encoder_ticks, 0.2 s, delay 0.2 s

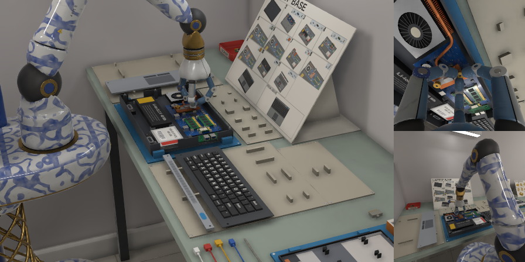R joints -19 26 -20 109 11 48 54, 490 19 19, -1 0 -100, 49 -87 0, 10, tips 0 -12 133, 12 7 132, -12 7 132. Torso joints 448. Base. Camera -70 -1615 832, 29 84 -46, 94 -34 -3
1833,2339,1822,3288,2175,2591,2657,10,0,-12,133,12,7,132,-12,7,132,448,0,0,2048

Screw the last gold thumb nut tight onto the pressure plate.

1725,2362,1686,3286,2256,2607,3116,0,0,-3,126,-2,0,123,1,0,123,447,0,0,2048
